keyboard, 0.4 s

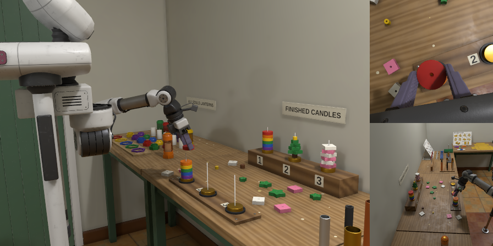R 1 322 1372, 35 93 13, 34 0 -94, 47. Base. Camera 483, -1 17 99, 100 3 0

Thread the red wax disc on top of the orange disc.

> a10 f11 s7 x6
